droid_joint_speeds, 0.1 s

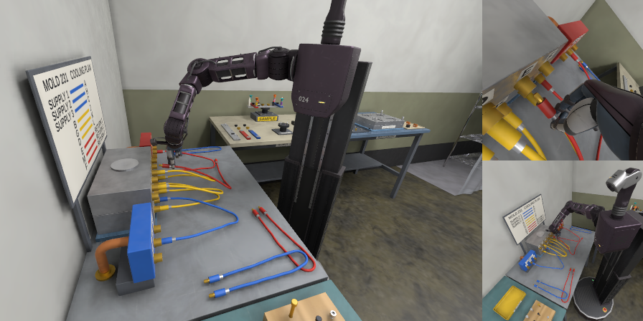R joints 72 68 -114 87 -113 76 -27, 355 -461 115, 5 10 -99, -54 -84 -11, 5, tips 13 27 106, 22 44 106, 5 44 106, -8 36 47, -18 35 43. Torso joints 841. Base. Camera 909 234 572, -76 -49 -44, -57 82 7

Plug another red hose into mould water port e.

[-0.05, -0.04, 0.00, -0.08, 0.01, -0.06, -0.01, 1.00, 0.000, 0.000, 0.000, 0.000, 0.000, 0.000, 0.000, 0.000, 0.000, 0.000, 0.000, 0.000, 0.000, 0.000, 0.000, 0.000, 0.000, 0.000, 0.00]
